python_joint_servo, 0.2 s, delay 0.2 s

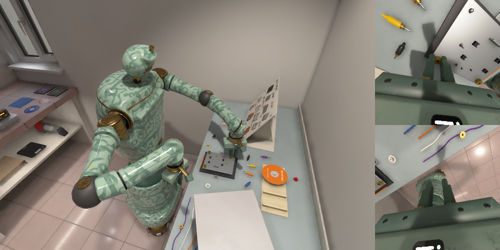R joints 106 73 -94 129 -123 110 38, 388 -309 134, -1 0 -100, -31 -95 0, 21. L joints 84 0 -75 55 104 -113 -162, 586 2 38, 0 0 -100, -95 -32 0, 14. Torso joints 270. Base. Camera 617 -753 857, -27 73 -63, 95 31 -5
right.servo_j([1.859, 1.275, -1.639, 2.252, -2.140, 1.922, 0.670])
right.gripper.move(0.021)
left.servo_j([1.460, -0.001, -1.301, 0.954, 1.822, -1.964, -2.834])
left.gripper.move(0.014)
torso.move(0.270)
base.move(0.000, 0.000, 0.000)

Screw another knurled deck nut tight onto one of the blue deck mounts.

right.servo_j([1.859, 1.276, -1.639, 2.253, -2.140, 1.923, 0.670])
left.servo_j([1.464, -0.004, -1.308, 0.949, 1.830, -1.968, -2.736])
left.gripper.move(0.006)
